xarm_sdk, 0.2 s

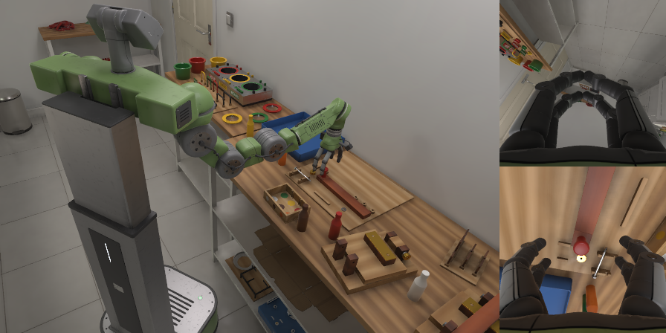R 561 -520 100, 0 0 -100, -96 27 0, 110, tips 18 -63 147, 18 64 147, -18 62 147, -18 -63 147. L 358 549 263, 61 35 -71, -74 58 -35, 0, tips 18 8 145, 18 -5 146, -18 -6 145, -18 7 145. Base. Camera -672 -759 961, 72 35 -59, 46 -89 4
right.set_servo_cartesian([561.1, -520.0, 100.4, -180.0, 0.3, -105.8])
right.set_gripper_position(745)
right.move_thumb(18.4, -62.9, 146.8)
right.move_index(18.4, 63.5, 147.1)
right.move_middle(-18.4, 62.3, 146.9)
right.move_ring(-18.4, -63.2, 147.0)
left.set_servo_cartesian([357.6, 548.8, 262.9, -153.7, 37.8, -111.0])
left.set_gripper_position(0)
left.move_thumb(18.4, 8.0, 145.4)
left.move_index(18.4, -5.2, 145.9)
left.move_middle(-18.4, -6.4, 145.2)
left.move_ring(-18.4, 7.0, 145.4)
base.move(0.0, 0.0, 0.0)

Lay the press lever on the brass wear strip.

right.set_servo_cartesian([555.7, -528.1, 104.5, -180.1, 0.3, -122.3])
right.set_gripper_position(644)
right.move_thumb(18.4, -56.9, 146.8)
right.move_index(18.4, 52.5, 147.1)
right.move_middle(-18.4, 51.3, 146.9)
right.move_ring(-18.4, -52.2, 147.0)
left.set_servo_cartesian([357.7, 549.0, 262.6, -153.7, 37.7, -111.0])
left.move_thumb(18.4, 6.2, 144.5)
left.move_index(18.4, -2.5, 144.4)
left.move_middle(-18.4, -3.6, 144.1)
left.move_ring(-18.4, 4.9, 144.7)
